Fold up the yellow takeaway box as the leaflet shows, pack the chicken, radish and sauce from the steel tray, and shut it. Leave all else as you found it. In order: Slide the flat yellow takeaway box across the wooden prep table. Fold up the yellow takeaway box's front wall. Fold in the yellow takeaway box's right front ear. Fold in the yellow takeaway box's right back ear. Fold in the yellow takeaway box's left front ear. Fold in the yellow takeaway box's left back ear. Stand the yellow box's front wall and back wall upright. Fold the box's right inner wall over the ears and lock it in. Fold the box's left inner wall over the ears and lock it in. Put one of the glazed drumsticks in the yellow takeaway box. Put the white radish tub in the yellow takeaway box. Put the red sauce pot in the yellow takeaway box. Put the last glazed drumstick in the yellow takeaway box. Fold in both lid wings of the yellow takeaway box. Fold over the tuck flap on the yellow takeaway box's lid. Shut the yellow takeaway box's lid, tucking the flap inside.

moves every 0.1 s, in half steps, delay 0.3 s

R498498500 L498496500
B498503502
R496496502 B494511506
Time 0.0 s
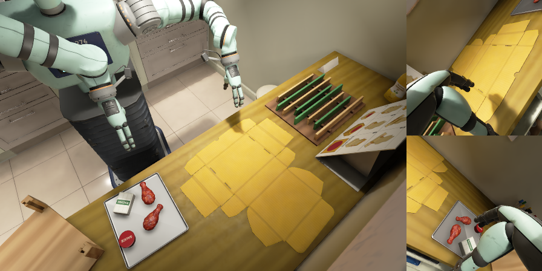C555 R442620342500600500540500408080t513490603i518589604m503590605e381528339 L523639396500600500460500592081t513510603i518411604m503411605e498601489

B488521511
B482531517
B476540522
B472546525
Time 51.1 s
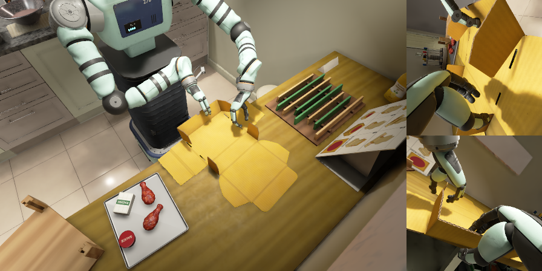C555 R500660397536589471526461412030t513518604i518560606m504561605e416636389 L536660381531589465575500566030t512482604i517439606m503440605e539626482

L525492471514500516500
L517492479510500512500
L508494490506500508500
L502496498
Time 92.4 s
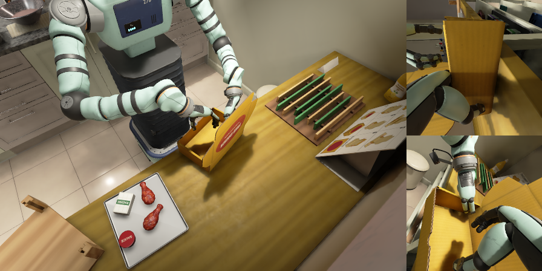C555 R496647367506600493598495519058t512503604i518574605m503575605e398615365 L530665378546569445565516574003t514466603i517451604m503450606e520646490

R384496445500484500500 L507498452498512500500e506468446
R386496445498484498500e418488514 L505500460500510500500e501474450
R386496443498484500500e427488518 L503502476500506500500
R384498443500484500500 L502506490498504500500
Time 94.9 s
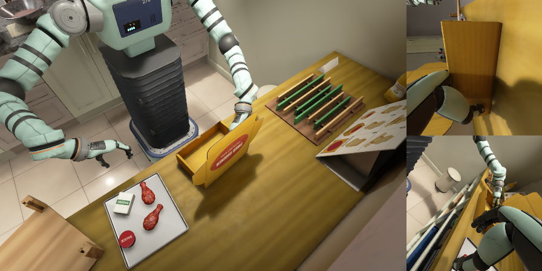C555 R428644333512599494586493550058t513504604i518574605m503575605e350604370 L532666359536570438576516563002t512466603i517452604m500451605e526634471

L500524502t503488496
L500526502t503489496i500506498
L502528502i501505498
L502530502t503490497m501506498
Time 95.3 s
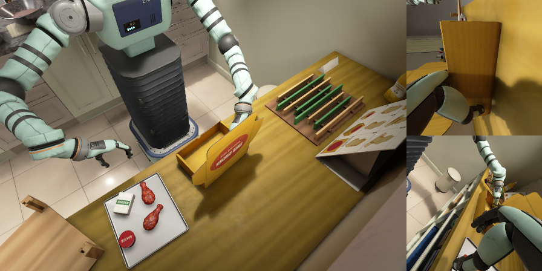C555 R428644334512599494586493550058t513504604i518574605m503575605e350604370 L532666359536570438576516563003t511467603i517451604m504450605e525634471

hold
Li500504499
hold
Lt504490497
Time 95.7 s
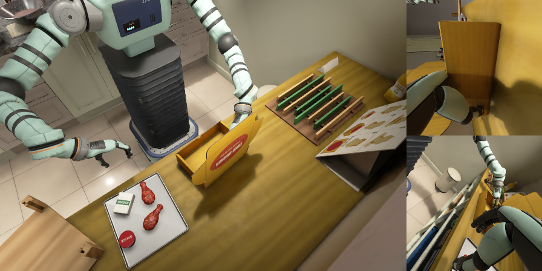C555 R428644334512599494586493550058t513504604i518574605m503575605e350604369 L532666359536571439576517563004t510467603i518452604m504451605e525634470

L502526502t503493498i500503499m500504498
L502512502498500496500t501498499i500501499m500501499
L500500502498500498500t500501500i500499500m500499500
L500496502498500498500t500501500i500499500m500499500
L500494502t500502500i500498500m500498500
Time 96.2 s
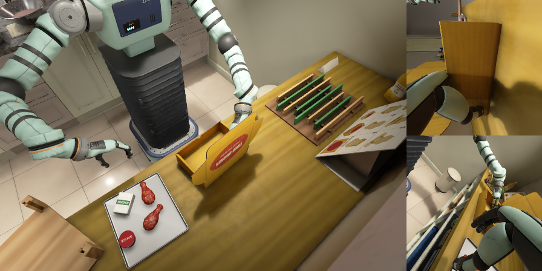C555 R428644334512599494586493550058t513504604i518574605m503575605e350604369 L532666359535572440575517563004t510468603i518451604m504450605e525634470

L498494504t500502500i500497500m500498500
L498494506t500507501i500494501m500494500
Lt502513501i500487501m500489500
Lt502515501i500487501m500488500
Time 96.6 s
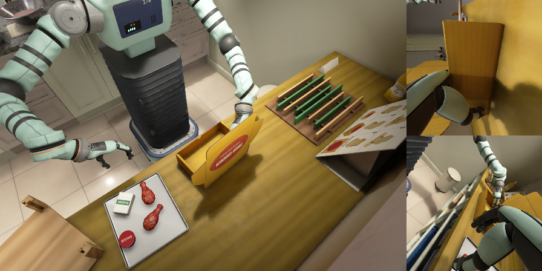C555 R429644333512599494586493550058t513504604i518574605m503575605e350604370 L532666358535571439576516563009t510470603i518449604m504448605e526634471

hold
Lt501506500
Lt501503500i500499500
hold
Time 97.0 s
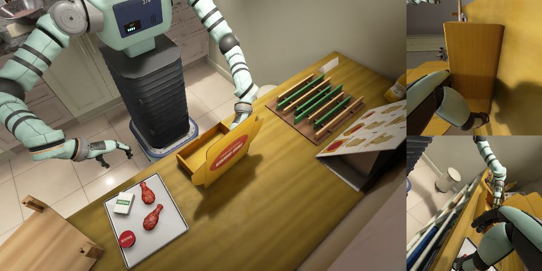C555 R428644333512599494586493550058t513504604i518574605m503575605e350604370 L532665359536571439576516563036t512484604i518436605m504436606e526634471

L498498504
L498498506
hold
hold
hold
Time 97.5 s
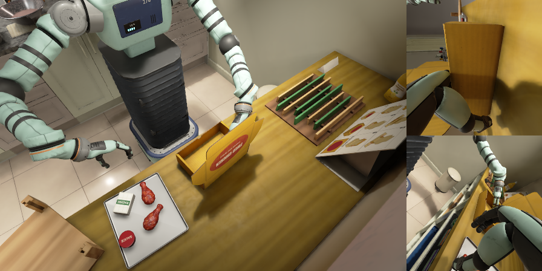C555 R428644333512599494586493550058t513504604i518574605m503575605e350604370 L532665359536571439576516563040t512487604i518435605m504435606e526634472

R502500504t500501500 L498492504
R504502504 L496484508
R504502506 L491462518
R506504508 L481440531
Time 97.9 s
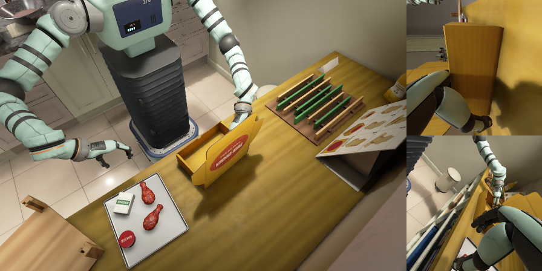C555 R429644333512599494586493550058t513504604i518574605m503575605e350604370 L532665359536571439576516563040t513487604i518435605m504435606e526634472

R508508510 L477430545504500502500
R510510512 L478430559508498504500
R514510512 L482438575516498508500
R514512512 L491450588522498511500e535484543
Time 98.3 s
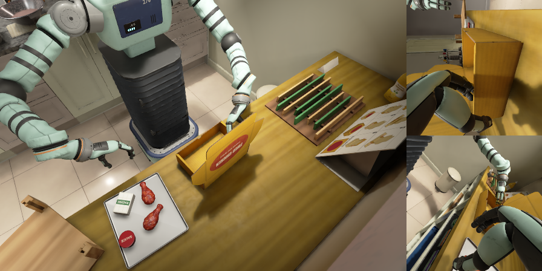C555 R430646334512599494586493550057t513504604i518574605m503575605e350605370 L529656364536571439576516564040t513487604i518435605m504435606e528634475

R512512512 L495456594526496515500
R512510510 L495458594528496515500
R510508508 L495458594528496513500
R506506508 L495460592528496513500
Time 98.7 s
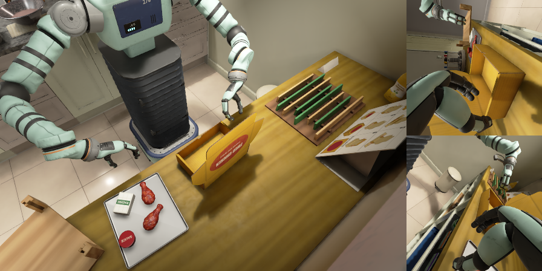C555 R433650336512599494586493550057t513504604i518574605m503575605e352608370 L525643384531582453573511568040t513487604i518435605m504435606e537631488

R504502506 L496468574524496511500
R502500504 L498476554516498510500
L499486528510500506500
R500500502 L500494510
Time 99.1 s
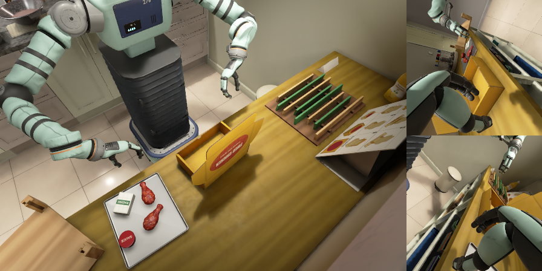C555 R435651338512599494586493550057t513504604i518574605m503575605e353609370 L524635403525592470569504572040t513487604i518435605m504435606e546620497

R500498502
hold
hold
hold
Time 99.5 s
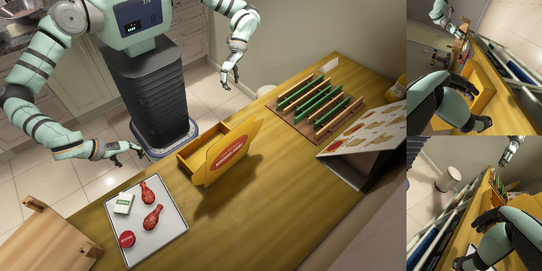C555 R435652338512599494586493550057t513504604i518574605m503575605e353609370 L524634407523594475569503572040t513487604i518435605m504435606e548617499

hold
R498496504
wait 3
B504499500
B515497500
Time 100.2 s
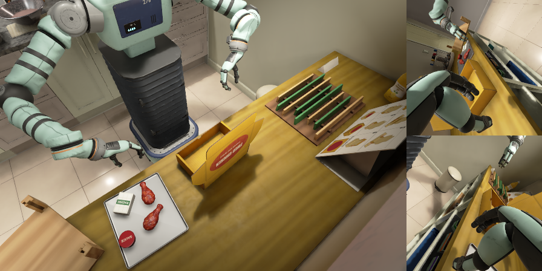C555 R435652338512599494586493550057t513504604i518574605m503575605e353609370 L524634407523594475569503572040t513487604i518435605m504435606e548617499

B529494500
L504504492 B541491500
B547489500
B547490499
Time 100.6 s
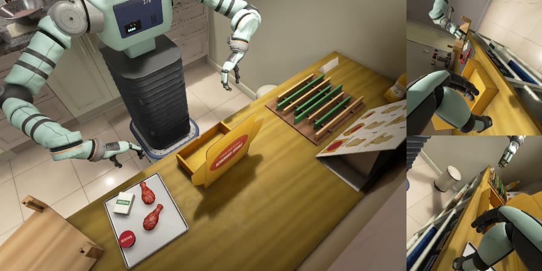C555 R437651333512599493586493550057t513504604i518574605m503575605e356609364 L526633402523594474569503572040t513487604i518435605m504435606e551617493

B540492499
B528494500
B513497501
hold
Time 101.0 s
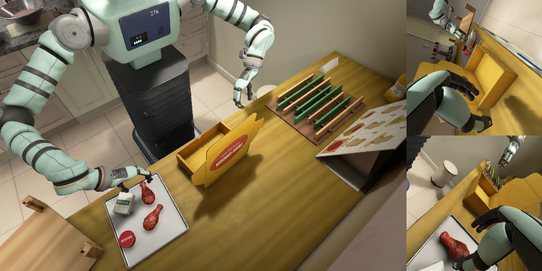C555 R446653312512599495587493549057t513504604i518574605m503575605e364609346 L535635380523594475569502572040t513487604i518435605m504435606e559617474

hold
hold
hold
hold
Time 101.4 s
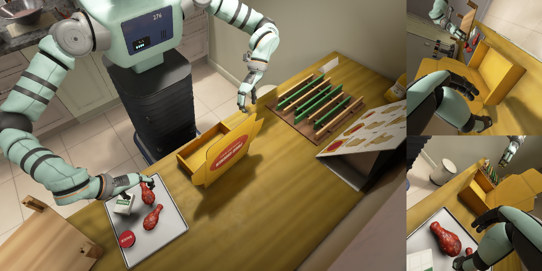C555 R447651311512599494586493550057t513504604i518574605m503575605e364609343 L536634379523594474569503572040t513487604i518435605m504435606e561617472

hold
hold
hold
hold
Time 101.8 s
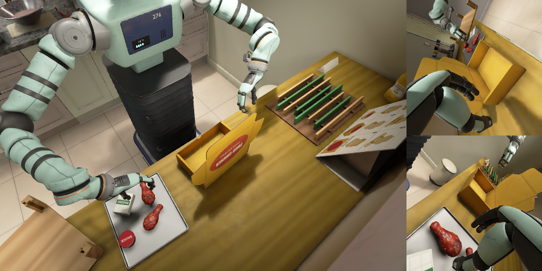C555 R447652310512599494586493550057t513504604i518574605m503575605e365609342 L537634379523594475569502572040t513487604i518435605m504435606e561617472

R506508502
R512520504
R512530506500498500500
R512536506
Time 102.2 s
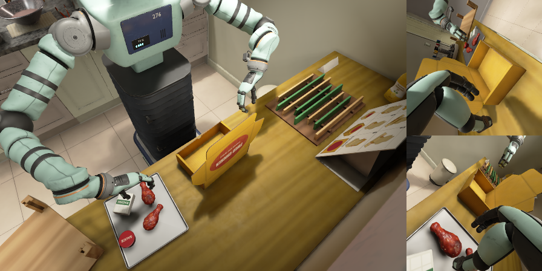C555 R448653310512599494586493550057t513504604i518574605m503575605e366610342 L536634379523594475569503572040t513487604i518435605m504435606e561617472

R508538504
R502536504
R498528504
R498520502
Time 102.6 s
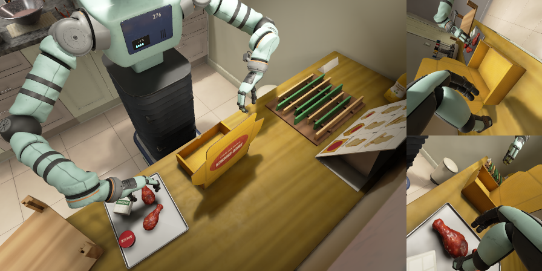C555 R450660311512599495586492551057t513504604i518574605m503575605e368613343 L536634379523594475569503572040t513487604i518435605m504435606e561617472

hold
R500500502
hold
hold
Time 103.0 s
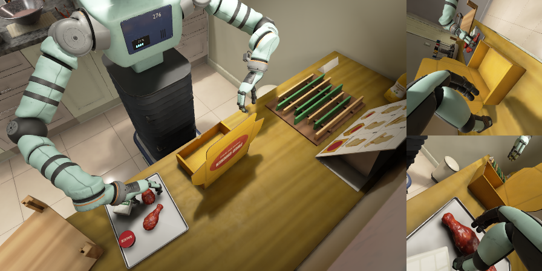C555 R450666311512599494586493550057t513504604i518574605m503575605e370617344 L536634379523594475569503572040t513487604i518435605m504435606e561617472

Rt500504500i500496500m500497500
Rt500506500i500494500m500495500
Rt500506500i500494500
Rt500505500i500494500m500495500
Rt500505500i500495500m500495500
Rt500504500i500495500m500495500
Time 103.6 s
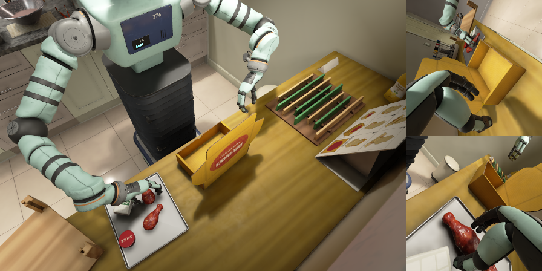C555 R450666311512599494586493550049t513508604i518570605m503571605e370617344 L536634379523594475569503572040t513487604i518435605m504435606e561617472

Rt500504500i500495500m500495500
Rt500499500i500501500m500495500
Rm500495500
Rt500501500i500499500m501500500
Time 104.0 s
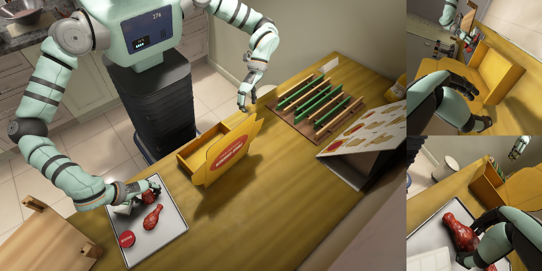C555 R450666311512599494586493550039t513513604i518564605m503566605e370617344 L536634379523594475569503572040t513487604i518435605m504435606e561617472

Rt500507500i500495500m501500500
Rt500509499
R498496502t500507499m500499499
R500488502t500507499i500496499m500498499
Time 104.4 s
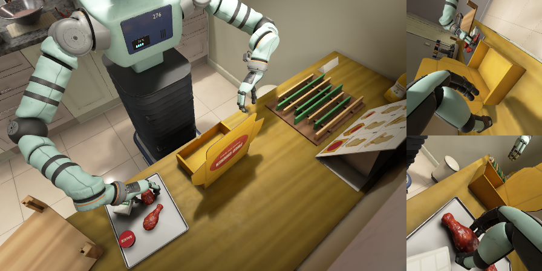C555 R450666311512599494586493550040t513511604i518565605m503562605e370617344 L536634379523594475569503572040t513487604i518435605m504435606e561617472

R500476502t501507499i500494499m500497499
R500450502
R502428504500502502500t501509499i500493499m500496499
R514420514500508502500t501510499
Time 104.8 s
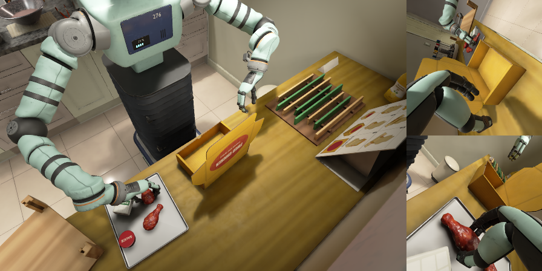C555 R450665311512599494586493550036t513514604i518563605m504564605e369616344 L536634379523594475569503572040t513487604i518435605m504435606e561617472

R533424527500516500500t501512499i499492499
R561452548500530498500t501512498m500496499
R586480565500542500500
R598492575502546500500
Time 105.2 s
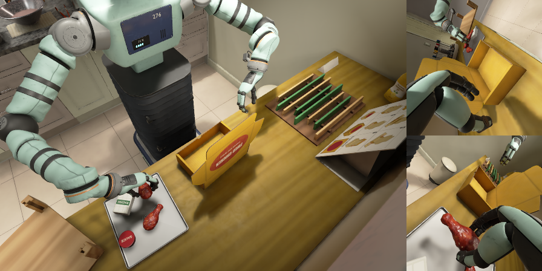C555 R452652312511599494588494548036t513514604i518563605m504563605e368610342 L536634379523594475569503572040t513487604i518435605m504435606e561617472

R602496577502548498500i500491498e566530488
R600500577500548498500e582544494
R594502571498546498500
R570508554498534496500
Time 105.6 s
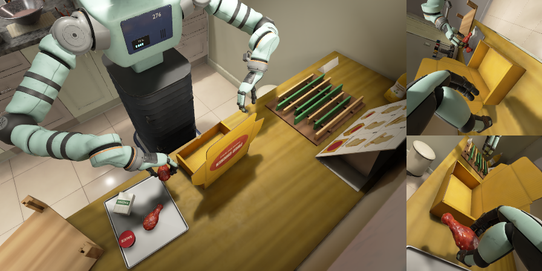C555 R471646327507599491598494517035t513515604i518563606m504563605e377611338 L536634379523594475569502572040t513487604i518435605m504435606e561617472

R541512533500520498500
R518510515500510500500
R504502506
R498498502500500498500
